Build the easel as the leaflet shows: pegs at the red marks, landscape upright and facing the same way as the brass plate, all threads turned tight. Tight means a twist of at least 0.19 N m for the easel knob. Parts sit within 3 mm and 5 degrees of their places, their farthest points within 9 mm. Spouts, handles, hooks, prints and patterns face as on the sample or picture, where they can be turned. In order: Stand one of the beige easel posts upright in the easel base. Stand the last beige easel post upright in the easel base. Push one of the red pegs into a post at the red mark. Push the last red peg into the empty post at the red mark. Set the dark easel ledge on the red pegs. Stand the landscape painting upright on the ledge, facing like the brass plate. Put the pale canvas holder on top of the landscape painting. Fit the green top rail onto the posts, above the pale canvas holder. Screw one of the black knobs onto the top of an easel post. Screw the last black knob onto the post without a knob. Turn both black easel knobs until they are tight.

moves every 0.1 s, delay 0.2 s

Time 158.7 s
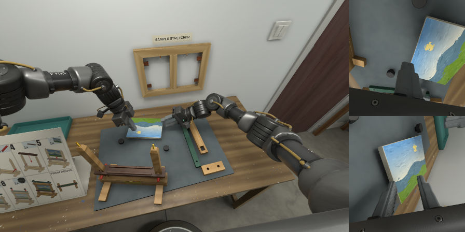C548 R486656376414550503450414502036e578604323 L452646359532594490504509600000e402552316

L483526529505499488500
L488519520504499491500
L495510510
L500504503
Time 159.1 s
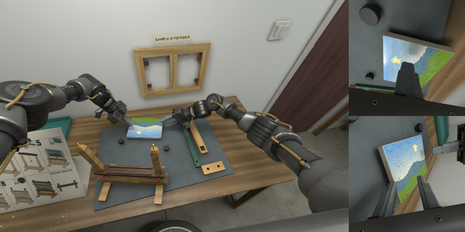C548 R487656375414550503450414502036e579604322 L443659375551586497504502600000e410570316

hold
hold
L499506499500500499500
L499511499
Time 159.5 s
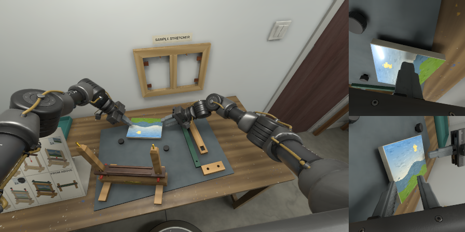C548 R486656376414550503450414502036e579604323 L442660377553585498503500600000e411572317

L499510499
L499506500501499500500
L499504500
L499505499
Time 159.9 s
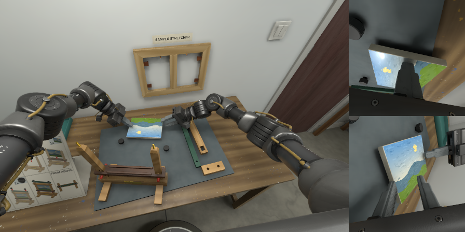C548 R486656375414550503450414502036e579604322 L442664377553585498503500600000e412575316

L499505499
L499505500
hold
hold
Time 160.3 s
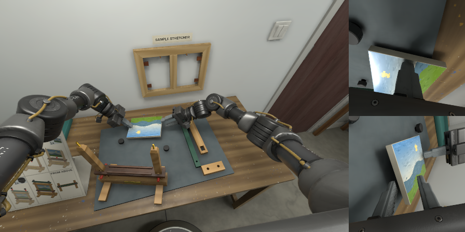C548 R486656376414550503450414502036e579604323 L441665377553585499503499600000e412576316

hold
R493504500502500501500
R486507500504499501500
R485509500 L500501500
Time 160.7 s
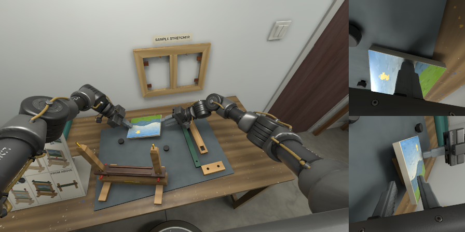C548 R486656376414550503450414502036e579604323 L441666377553585499503499600000e413577316

R486508500
R487507500
R488506500501501500500
R493504500
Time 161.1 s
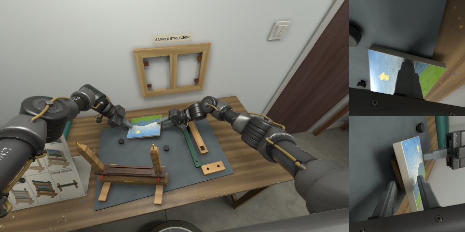C548 R480659376413549504450413499036e572605323 L441666377553585499503500600000e413577316

hold
hold
R500500500500500500474
hold
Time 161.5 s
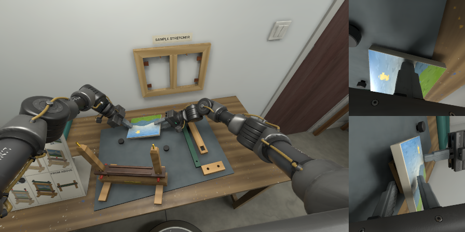C548 R477661376413549505450413498036e570606323 L441666377553585499503500600000e413577316

R500500500
hold
hold
hold
hold
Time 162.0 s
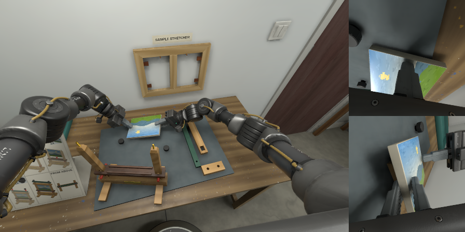C548 R477660376412548505452412498018e570606323 L441666377553585499503500600000e413577316

hold
R497495500 L495490500
R493486500 L490479500
R490479500 L487473501
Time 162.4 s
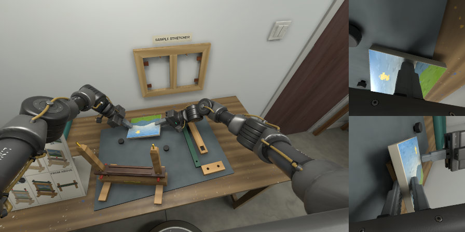C548 R477659376412547505453412498018e570606323 L441666377553585499503500600000e412576316

R490476499 L489472499
R495473498499501498500 L499466495501500500500
R502468496497503498500 L510460489503500500500
R515464492494507500500 L521457483505500500500
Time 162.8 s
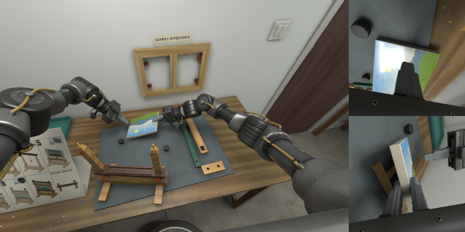C548 R473650375413549505451413499014e572604324 L437655377553585499502499600000e402565315

R528463486491511501500 L528457479506499500536e464471483
R537465483489513502500e544508483 L534459477506499500500
R539468482489512503500 L538464476506499500500
R540473481488512503500 L540469475507499501500
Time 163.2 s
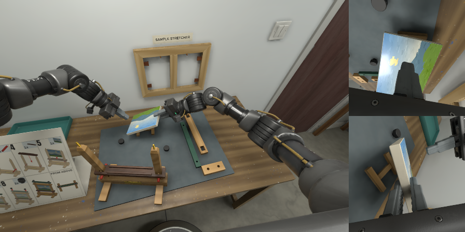C548 R482636371414550511452414515013e587606319 L446638369553585507501491600000e387554308

R540473482488512503500 L540469476508499501500
R540475480488512503500 L540472475508499501500e500484499
R541475479488512504500 L542472475508498501500
R543475478487512504500 L543473475509498502500
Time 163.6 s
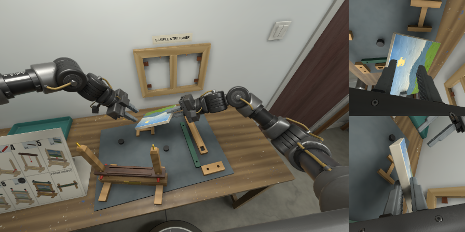C548 R499624363415550519460417537013e605606312 L462623359551584517500480598036e383547306

R543474479487512504500 L543472476510498502500
R541476478487512504500 L542474476510497503500
R539476477487511505500 L542473477511497503500
R538475477487511505500 L542473477511497503500
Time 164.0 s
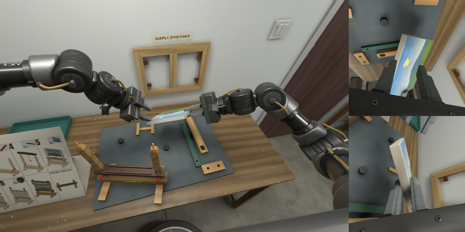C548 R517612354417549526473424559013e622600302 L480610349548582531497466594036e392538310

R536476478488510505500 L541473477511496504500e558460513
R530480481490508504500 L541473477512495505500e571454509
R521486486493506503500 L538474478513496504500e576452499
R511492493 L531480483511496503500e566462493
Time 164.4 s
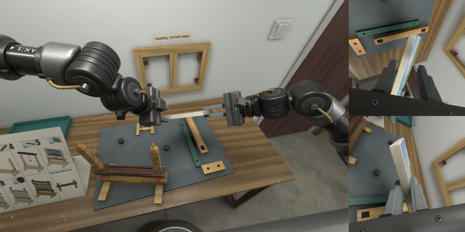C548 R533603345418549530488435575013e637591290 L498599339541578547494450587036e416523315

L521485488507497503500
L510492494503498502500
R497500501
R498500500
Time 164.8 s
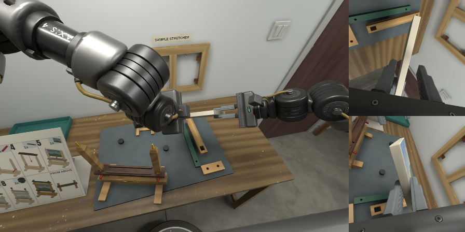C548 R537600342419549531492438578013e639589288 L509591333535572559493439579036e435512313

hold
L501501501
L504507506
L506513511500499501500
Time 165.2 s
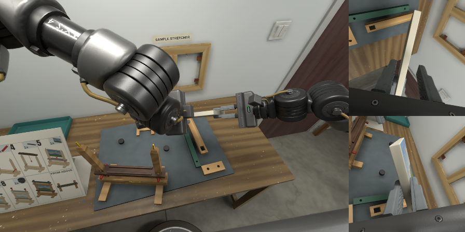C548 R537600342419549531492438578013e640589288 L510591333534572560493438578036e439510312

L506514513
L506514511501499501500
L506512510
L505510508
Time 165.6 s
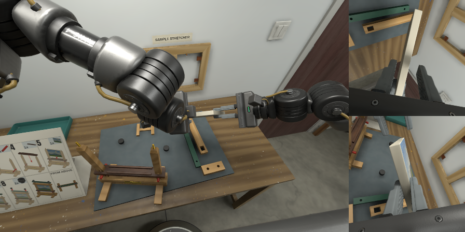C548 R537600342419549531492438578013e640589288 L513596337533573560492438578036e441516314

L504510508500500500500
L503510508
L502506505
hold
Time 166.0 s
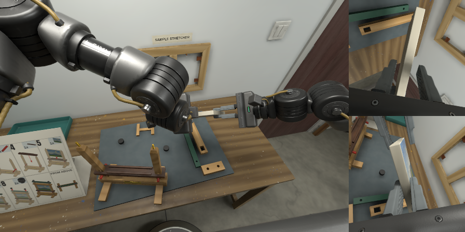C548 R537600342419549531492438578013e640589288 L515601341532572561493438578036e442521317

hold
L500499499500500500474
hold
hold
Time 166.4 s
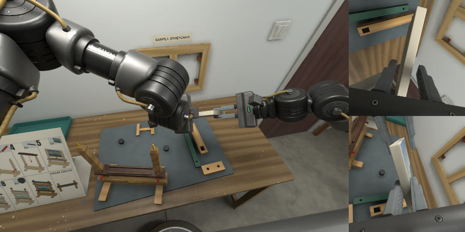C548 R537600342419549531492438578013e640589288 L515602342532572561493438578036e442522317

hold
hold
hold
hold
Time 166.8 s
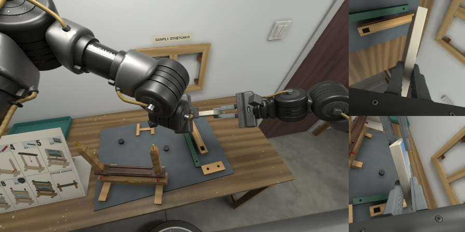C548 R537600342419549531493438578013e640589288 L515602342532573561493438578013e442522317

R500500500500500500522
hold
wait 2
R501499499
R510493495
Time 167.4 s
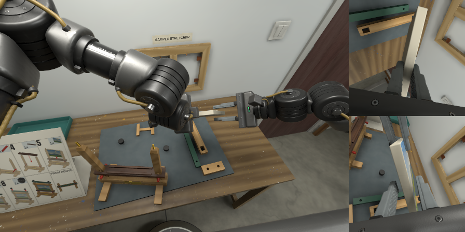C548 R537600342419549531493438578035e640589288 L515602342532573561493438578013e442522317

R520487492
R524485490
R521488491
R512493495
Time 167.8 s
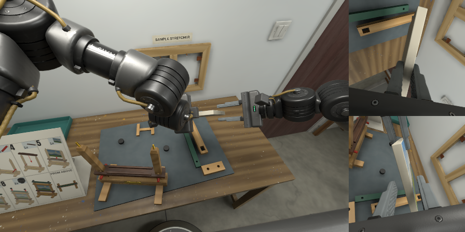C548 R543597340419549532493438578035e646582282 L515602342532573561493438578013e442522316

R503497499
hold
hold
R500501505496503499507 L500499499507515512500
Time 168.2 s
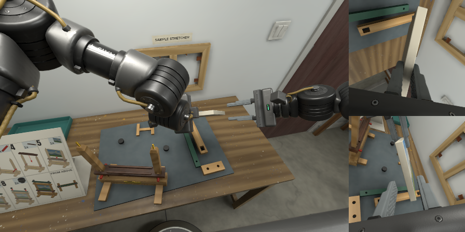C548 R547594338419549531493438578035e649578279 L515602342532573561493438578013e442522317

R499502511493507498500 L500499499513530525500e503489496
R497506517490510498500 L500500500516535530500
R497510521488512497500 L500500501516536530500
R497515520488513497500 L499500500516536529500
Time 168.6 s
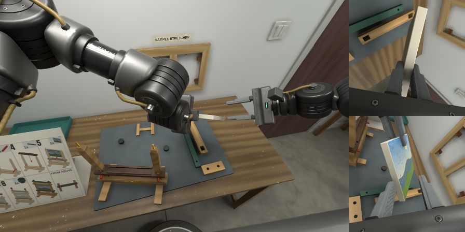C548 R546595342422553533497443582042e645580285 L515602342532573561529432567013e443519316

R497519517488514497500 L499499500516535529500
R497522514488515498500 L499499500516535530500e506487494
R498523511489516498500 L500499500516536530500
R499525509489516498500 L501499499516536530500
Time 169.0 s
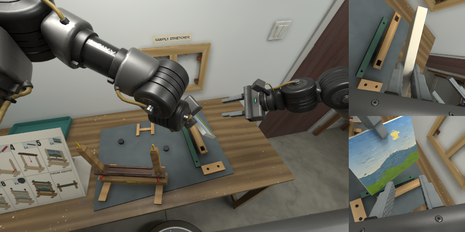C548 R546601349429561537510457590042e640583292 L515602341533573561576442529013e444516314

R499527508489516498500e490504511 L500500499516536530500
R499528507490516498500e492501510 L499500500516536530500
R499528506491516498500e491503510 L499499500516536529500
R499529505491516499500e491503509 L500499500516536529500
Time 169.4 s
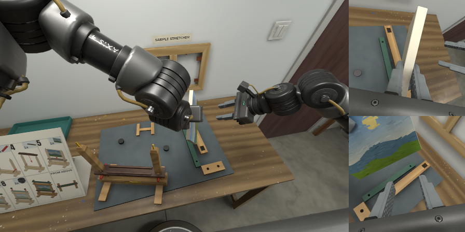C548 R545613354442570542533474591042e634586298 L515602342532573561593488465013e447511311

R499529504491516499500e491503509 L498500499515533528500
R498530504492517499500 L490500495507524519500
R498530505492517499500 L479501490498515509500
R496531505492517500500e486509510 L467503486492511505500e454495501
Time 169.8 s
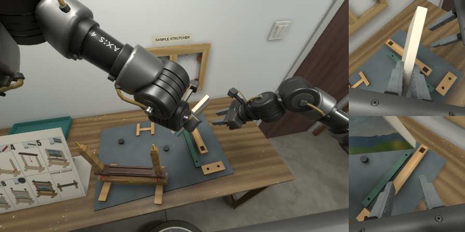C548 R544626356453576544554485583042e630589302 L515602341532573560560533427013e447507310

R494532506493518500500e485507511 L458504483490512506500e447496498
R493532506494518499500 L456504480489513506500e443499496
R491532506494518500500 L456505479489514506500e444501494
R489532506495518500500 L456508479489514507500
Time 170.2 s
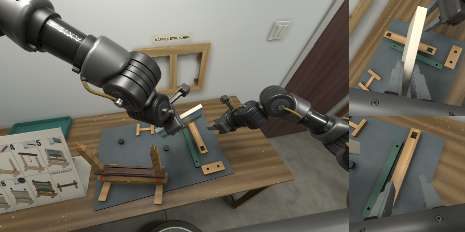C548 R543639358465582546574493567042e623593307 L501603335535582545543529414013e426506309

R486531507496518500500 L456509479489514507500
R482530507496518500500 L455511478489514507500
R480527507496517500500 L455511478489514506500e462504487
R482522505497514500500 L456512477489513506500
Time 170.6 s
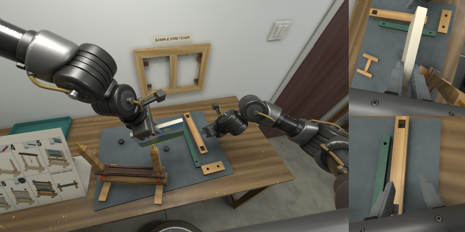C548 R537654362478585548589498545042e610602311 L481607326534591524521518404013e405508305

R486515504499510501500 L458511478490513506500
R493507502500505501500 L467509482492511505500
R498503500500502500500 L475506487494508504500
R500500500 L487503493497504503500
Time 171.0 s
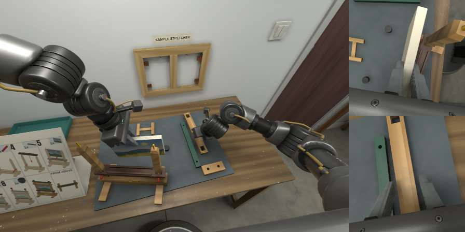C548 R531662364486587548596500528042e600606314 L464612317529596504501504400013e393510300

hold
hold
hold
hold
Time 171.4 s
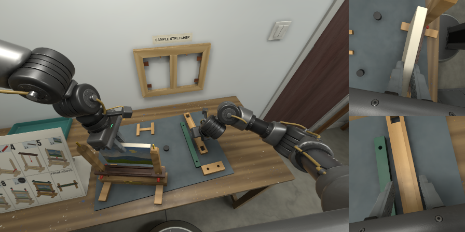C548 R530662364486587548596500527042e600606314 L458613314526597499495500400013e391510300

L499501492
L498503485
L498504483500499499500e490510499
L498505487e490513501
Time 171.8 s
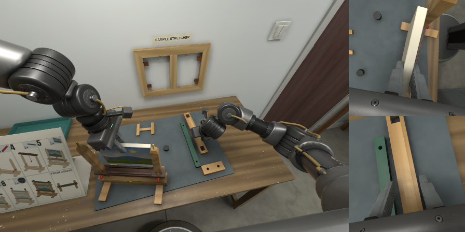C548 R530662364486587548596500527042e600606314 L458613312526597499495500400013e391510299

L498506493e495510502
L499506498e499505502
L501506500e501506503
L501506500
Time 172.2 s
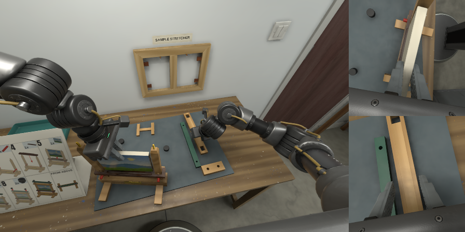C548 R530662364486587548596500527042e600606314 L458616308526596499496500400013e388515300

hold
hold
hold
hold
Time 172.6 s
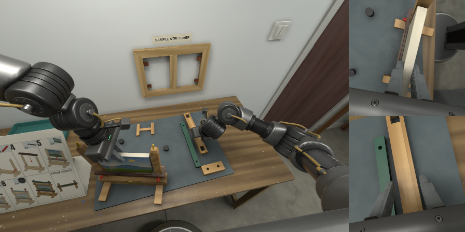C548 R530662364486587548596500527042e599606314 L458617308526596499496500400013e388516301

hold
R500506502 L500502500500500500517
R499512503
R499513503
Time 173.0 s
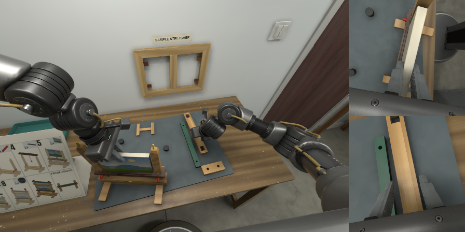C548 R530662364486587548596500527042e600607314 L458617308526596499496500400013e388516301

R499511503
R499510503
R500509502
R500505501
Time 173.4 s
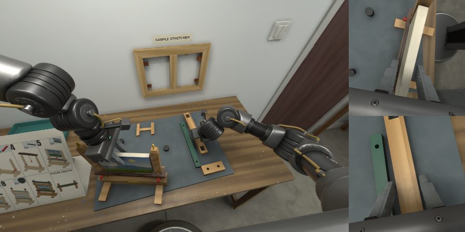C548 R530668365487587548596500527042e600609312 L458618308526597499496500400030e388516301

R500502500
hold
R500500500500500500486
hold
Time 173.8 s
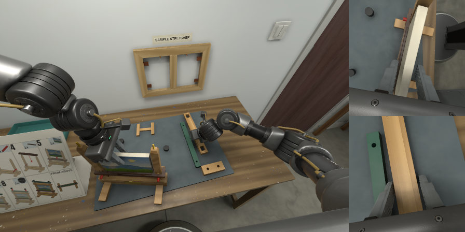C548 R530670366486587548596500527042e600610311 L458618308526596499496500400030e388516301

hold
hold
hold
R500499500500500500492
hold
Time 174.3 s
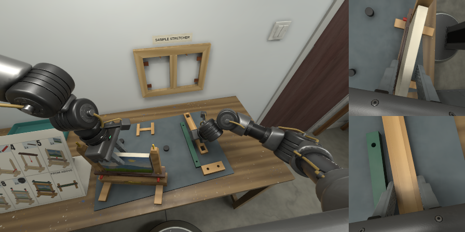C548 R530670366486587548596500527036e600609311 L458618308526596499496500400030e388516301

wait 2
R499488499 L497488500
R497477498500499501500 L493477501
R489469495500493503500 L489472506
R480466490500487505500e502484511 L486473514
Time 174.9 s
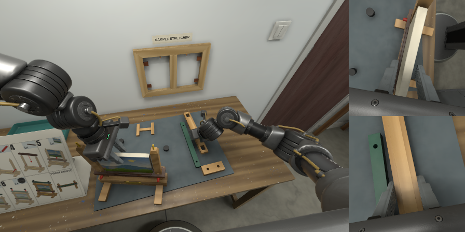C548 R529665365485587548596501528036e599608312 L456613308526596499496500400030e386513298

R474461488500484507500e505473516 L481476527
R471460486500483507500e506465520 L476481537499500500514
R469459484500482506500e503463521 L474490543
R468458481500481506500e499466519 L473498546
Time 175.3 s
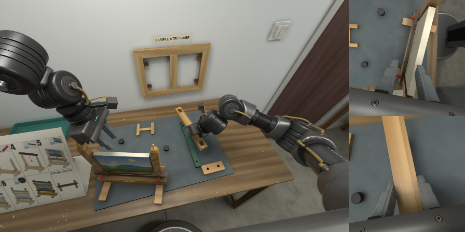C548 R521652362471585544589507545036e600602317 L450604317526596499496500400030e382509293

R467458480501482505500e493471517 L474505546e499515509
R466457479502482504500e489468518 L475510545
R467459478502483503500e486466518 L476515544501499501500
R467459477502483502500e483462519 L476519544501499502500e510523519
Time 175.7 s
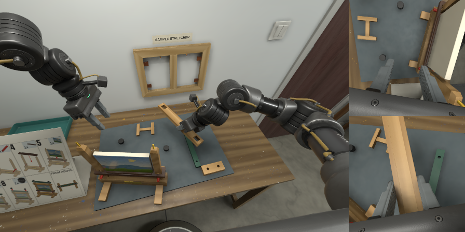C548 R505632353452581534571513569036e598584327 L437604338527596498496499400044e381513294

R466459476502483502500e478463518 L477524542501499503500e513527522
R466460477502484501500e475460516 L480530539500500503500e517526523
R466461476503484500500e471457514 L485537533501500504500e517531523
R467462475503484499500e467459512 L490544525501500504500e516535521
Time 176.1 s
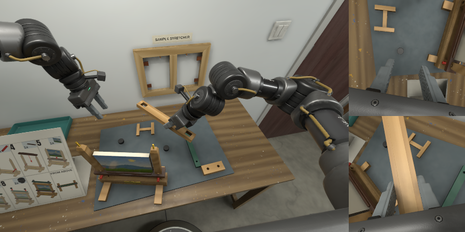C548 R491614343444579524552511585036e590568334 L428614356524597498497498400044e387523303

R467464474503485497500e464457510 L496550513501500505500
R467464472503486497500e464452506 L502552504501500506500
R468468468502486496500 L508552496501500507500e509538511
R470473464502485495500 L510551490501500508500
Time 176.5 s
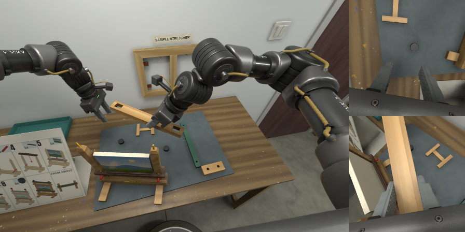C548 R479601333442580516534506594036e579554338 L425632363518598498497498400044e392534309

R473480460502486495500e460462495 L512548487501500508500
R478488457502487494500e461463492 L512544486501500508500
R485496462501489495500e467476492 L510535487501500508500
R492501472501492496500e476491495 L507524489501500506500
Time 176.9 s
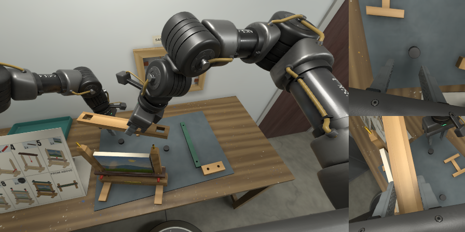C548 R466591317446584507514502599036e561536338 L429653359507600498497499400044e397548314

R497502485e488497498 L505513494501500503500
hold
hold
L500500500
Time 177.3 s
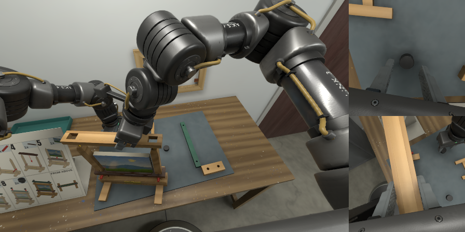C548 R463591307450587503505500600036e550530335 L432662355500600500497500400044e402555316

R500501499
R500510499499499500500
R499519500
R499522501
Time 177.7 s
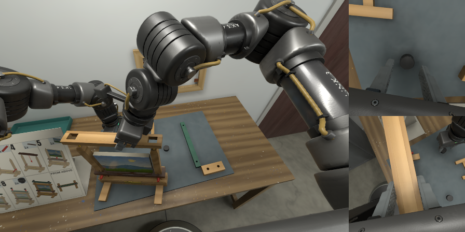C548 R463591307450587503505500600036e550530336 L432662355500600500497500400044e402555316

R499519500
R500515499
R501513499
R500514500
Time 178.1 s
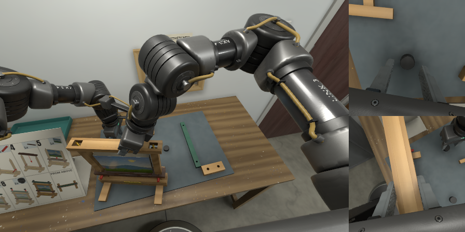C548 R462600307450587501504501600036e549537337 L432662355500600500497500400044e402555316

R500516501
R501516501
R501514500
R500511500
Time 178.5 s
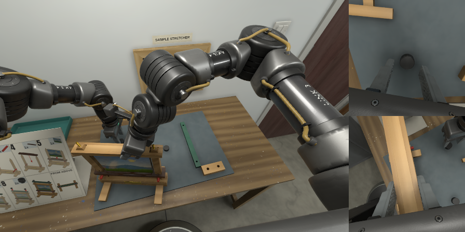C548 R463608308450587501504501600036e549544338 L432662355500600500497500400044e402555316

R500508500
R500504500
hold
hold
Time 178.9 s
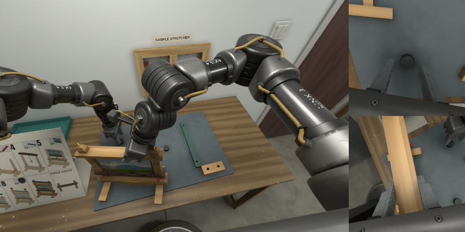C548 R462611308450587501504501600036e549547338 L432662355500600500497500400044e402555316

hold
R500501500500500500517
hold
hold
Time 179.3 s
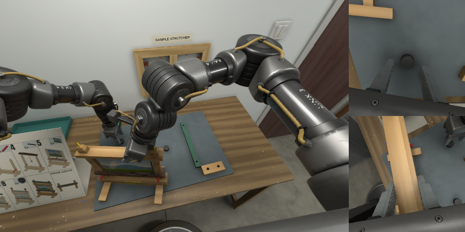C548 R463611308450587502504500600036e549547338 L432662355500600500497500400044e402555316

hold
hold
hold
R500493500
R500482500
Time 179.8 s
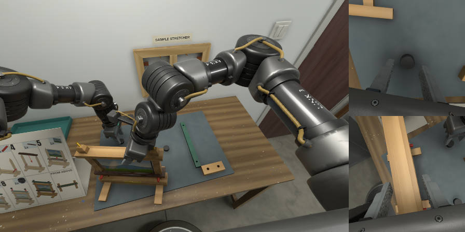C548 R463611308450587502504500600053e549547338 L432662355500600500497500400044e402555316

R504474505500503500500
R511475513500508500500
R520482523501513501500
R528492532501516501500
